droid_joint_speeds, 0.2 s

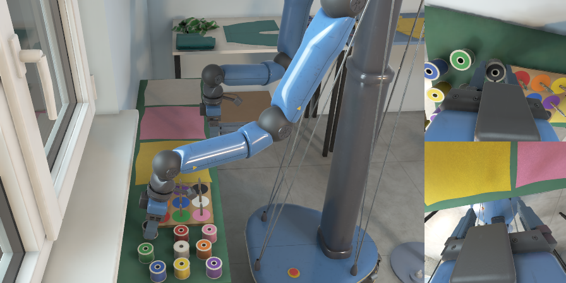R joints -28 -1 104 0 -103 28, 387 -52 816, 0 0 -100, 0 -100 0, 94. L joints 21 22 68 5 -76 -22, 592 391 790, 26 0 -96, -1 -100 -1, 41. Torso joints 703. Base. Camera 479 1312 1682, -5 -83 -55, -100 7 0

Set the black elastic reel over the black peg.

[0.00, 0.00, 0.00, 0.00, 0.00, 0.00, 0.00, 0.04, -0.20, 0.74, 0.00, -0.54, 0.02, 0.59, 0.000, 0.000, 0.000, 0.00]
